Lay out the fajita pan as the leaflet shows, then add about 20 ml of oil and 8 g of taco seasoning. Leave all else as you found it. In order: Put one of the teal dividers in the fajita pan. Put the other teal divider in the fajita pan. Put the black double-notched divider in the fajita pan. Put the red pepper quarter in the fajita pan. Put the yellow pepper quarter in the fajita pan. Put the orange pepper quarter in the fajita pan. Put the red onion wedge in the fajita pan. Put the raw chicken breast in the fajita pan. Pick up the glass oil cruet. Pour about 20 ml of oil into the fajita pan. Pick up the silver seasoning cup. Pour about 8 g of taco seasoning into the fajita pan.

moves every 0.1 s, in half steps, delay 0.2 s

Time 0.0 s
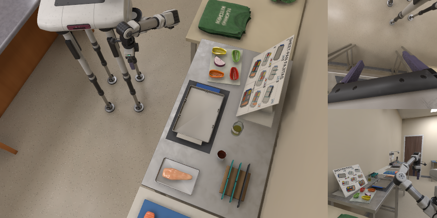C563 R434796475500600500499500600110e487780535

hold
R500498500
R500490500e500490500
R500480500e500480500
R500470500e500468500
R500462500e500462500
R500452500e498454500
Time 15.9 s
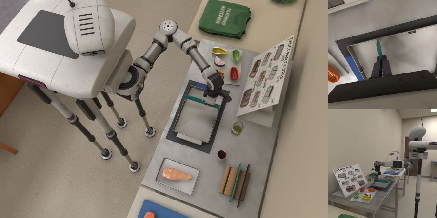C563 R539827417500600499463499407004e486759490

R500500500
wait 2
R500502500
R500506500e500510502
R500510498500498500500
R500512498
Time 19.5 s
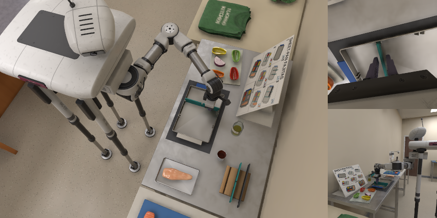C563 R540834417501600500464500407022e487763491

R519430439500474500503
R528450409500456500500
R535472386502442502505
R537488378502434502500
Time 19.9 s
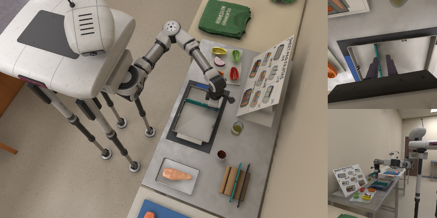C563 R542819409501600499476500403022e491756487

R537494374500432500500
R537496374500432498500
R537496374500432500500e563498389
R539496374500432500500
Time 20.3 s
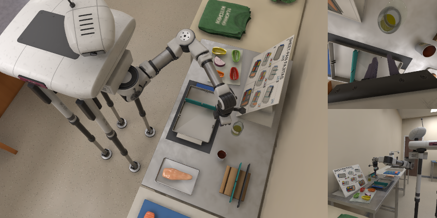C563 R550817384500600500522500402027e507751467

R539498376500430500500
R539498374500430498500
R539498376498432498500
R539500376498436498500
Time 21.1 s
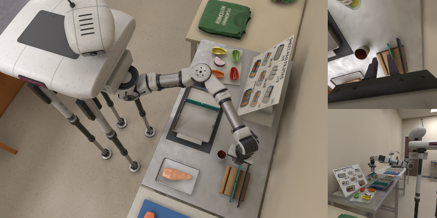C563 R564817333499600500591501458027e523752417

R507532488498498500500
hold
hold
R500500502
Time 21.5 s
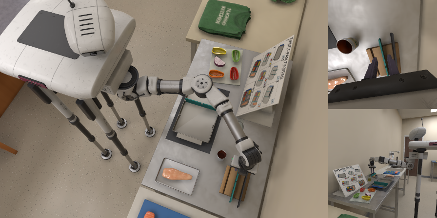C563 R566823326499600500593501464027e524756406

hold
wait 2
R500518498500500498500
R500536496
R500546496
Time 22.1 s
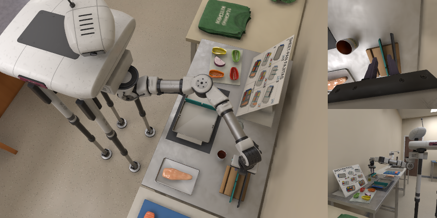C563 R566823326499600500593500463027e524757406

R500542498
R500538500
R500532502502500500473
R500520500
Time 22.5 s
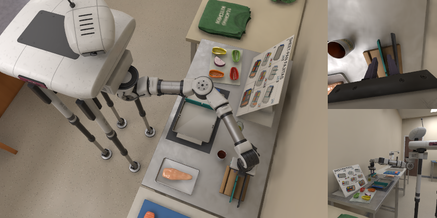C563 R566831325500600500593500463027e524760405

hold
hold
hold
hold
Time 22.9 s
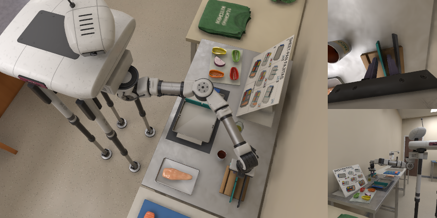C563 R566835325500600501593500463023e525763405

hold
hold
R500496500
R500474500
R498450504498502500500
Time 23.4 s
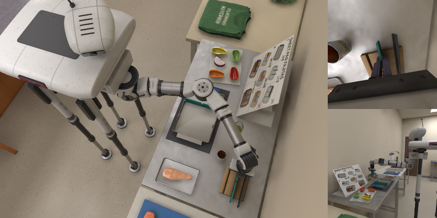C563 R566835325500600501593500463004e525762405

R487436523498510500500
R476438545500520500500
R463452568500540500500
R456472582502556500500
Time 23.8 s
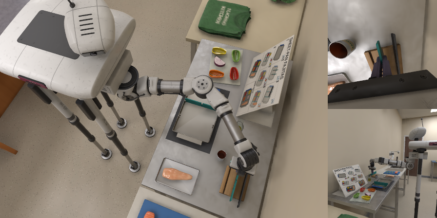C563 R565827327500600500592500461004e524758408

R450488592502564502500
R448496594502568502500e486496603
R448500594500570502500
R448500594500570502500
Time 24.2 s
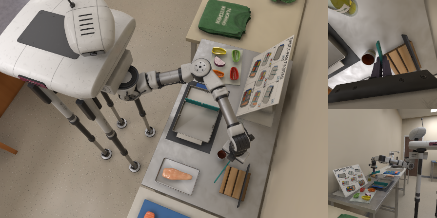C563 R557820343501600500573499432004e523751426

R448500594500568502500
R448500594500568502500
R448502594500568502500
R448502592502568502500
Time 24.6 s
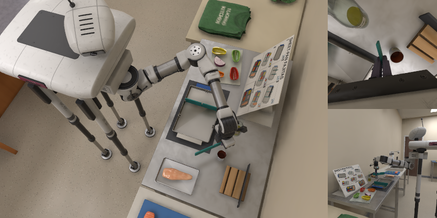C563 R547819362501600500533499406004e518751448

R450504590502566502500
R454508586500560502500
R459518576500544502500
R467526562500528500500
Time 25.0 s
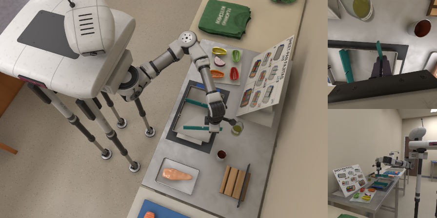C563 R537820381501600500486500401004e508752466

R480532537
R491534514500504502500
R498524502
hold
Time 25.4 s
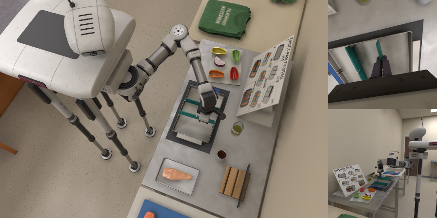C563 R530824393501600500464500407004e499755479

hold
hold
hold
hold
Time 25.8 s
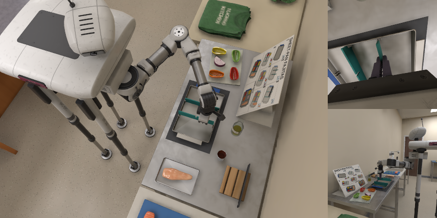C563 R530827394500600500464500407004e499756479

R502502498
R504504496500502498500
R504506498
R500508498
R500510500
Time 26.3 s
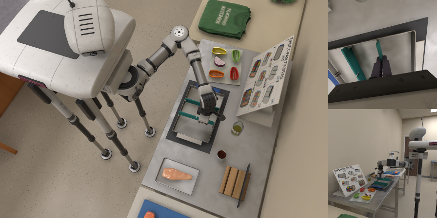C563 R530828393501600500463500407004e500756478

R500510500
R500510500
R500510500
R500512500
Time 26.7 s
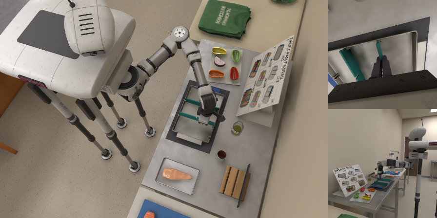C563 R530830393501600500463500407004e500757478

R500512500
R500510500
R500510500
R500510500
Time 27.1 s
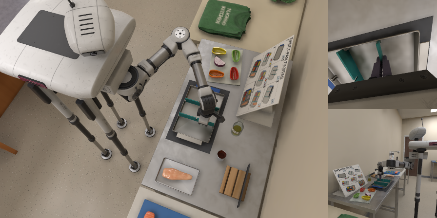C563 R530832393501600500463500407004e501758478

R500512500
R500510500
R500510500
R500510500
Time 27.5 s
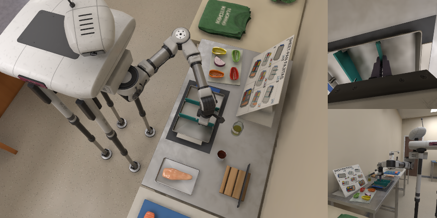C563 R530835393501600500463500407004e501759478

R500512500
hold
R500500500
hold
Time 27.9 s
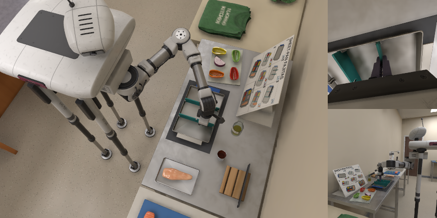C563 R530835393501600500463500407004e501760478

hold
hold
hold
hold
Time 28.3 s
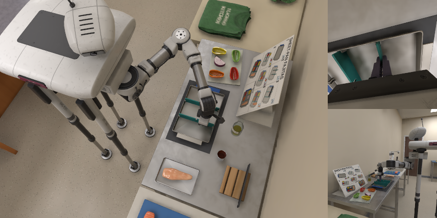C563 R530835393501600500463500407004e501760478

R500502500500500500518
hold
hold
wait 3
R500486500
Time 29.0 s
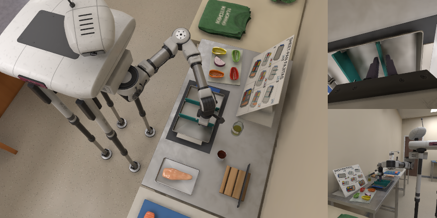C563 R530835393501600500463500407022e501760478

R500462500
R505438488500504500500
R514424463500512500500
R527430431500528500503
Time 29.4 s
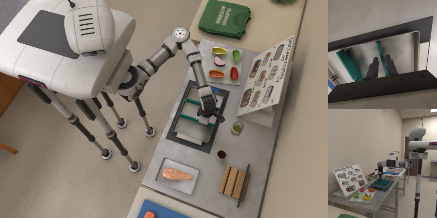C563 R530830393501600500463500407022e501758478

R538452402500546500500
R545476384500558500505
R549490374500564500500
R550496372500568500500
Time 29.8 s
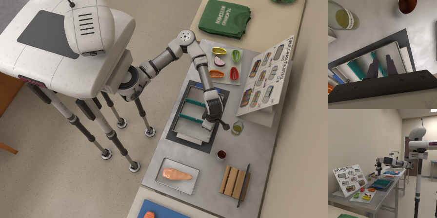C563 R536818378501600500442500419023e508753467

R550498372500568500500
R551498374500568500500
R551498374498568498500
R551498374498568498500
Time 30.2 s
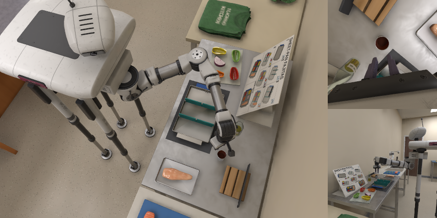C563 R546817351500600500411500454027e521756442

R552498372498568498500
R552500372500566498500
R551502374500564498500
R549506382498556498500
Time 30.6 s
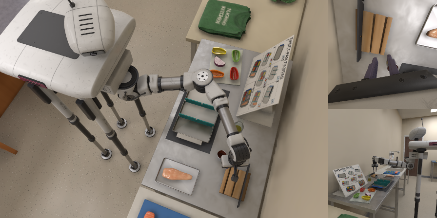C563 R556816325499600500400499501027e525759414

R546516396498540498500
R535528422498522496500
R520536457500510496500
R511530487
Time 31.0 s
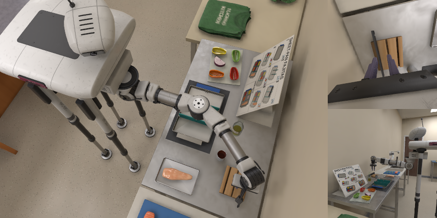C563 R565819303499600500406498535027e519763382

R506518500
hold
hold
hold
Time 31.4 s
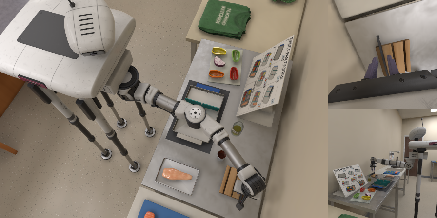C563 R566824299500600500407500537027e515767373

hold
R502516502
R502534502498498500500
R502544500
R500542500
R500536500
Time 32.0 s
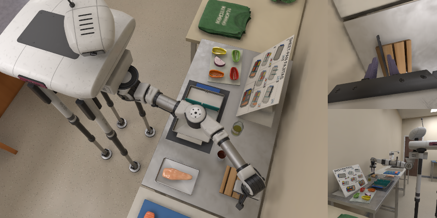C563 R567827299500600500407500537027e515768374

R500530500500500500473
R500518500
hold
hold
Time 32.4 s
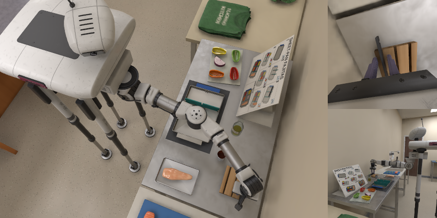C563 R567834299500600500407500536027e515772374

hold
hold
hold
hold
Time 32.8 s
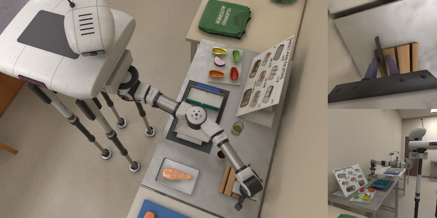C563 R567835299500600500407500536026e515772374

hold
hold
R500496500
R500474500
R498448502
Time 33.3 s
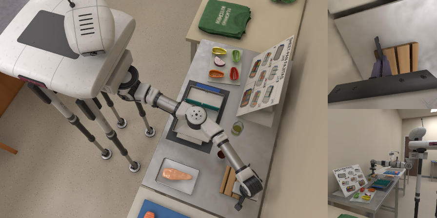C563 R567835299500600500407500536004e515772374

R489426517
R476422537
R457438562
R439460581502500502500
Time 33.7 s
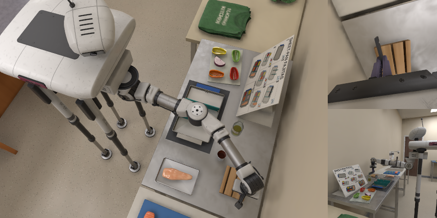C563 R565824301501600499407501536004e517768377

R430480595
R424492601
R421500608
R419502610
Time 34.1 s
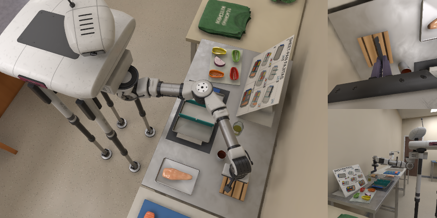C563 R554817318501600499407501536004e524760401

R425502611
R431500615
R441500619e475500619
R449498624e465504624
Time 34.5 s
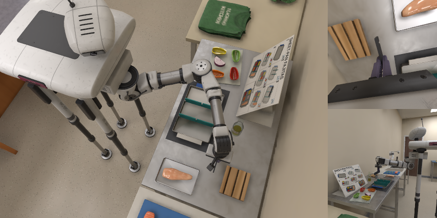C563 R538816340501600499407501536004e524758427

R459498626
R468498630502502502500
R476498629
R480496631
